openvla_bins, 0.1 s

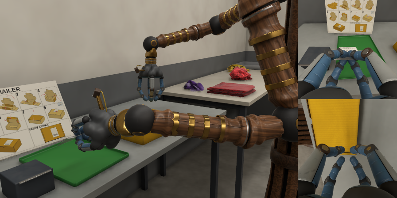R 10 -5 1425, 0 100 7, -9 -7 99, 28, tips 0 -24 179, 24 0 178, 0 24 179, -24 0 179. L -225 117 892, -71 22 66, 24 -81 53, 3, tips 0 11 176, 11 -1 176, -1 -11 176, -11 0 176. Base. Camera 1255, -2 -97 -23

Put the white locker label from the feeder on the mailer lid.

128 128 128 128 128 128 37 128 128 128 128 128 128 128 128 128 128 128 128 137 121 146 128 128 128 0 128 128 128 128 128 128 128 128 128 128 128 128 128 128 128
